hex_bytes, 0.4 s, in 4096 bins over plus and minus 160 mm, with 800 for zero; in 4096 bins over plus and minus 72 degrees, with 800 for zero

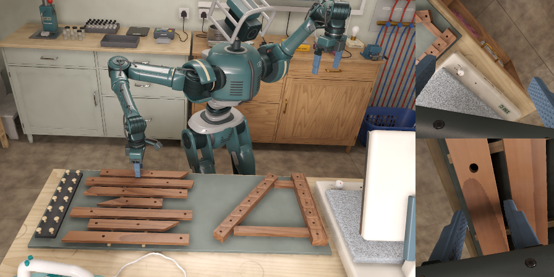R -226 905 1132, 0 100 0, 1 0 -100, 45. L 471 501 1286, 0 100 0, 81 0 59, 110. Base. Camera 952, 3 55 84, 100 -5 0

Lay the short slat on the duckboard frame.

7FE806872800800800975800800800800800800000800800800
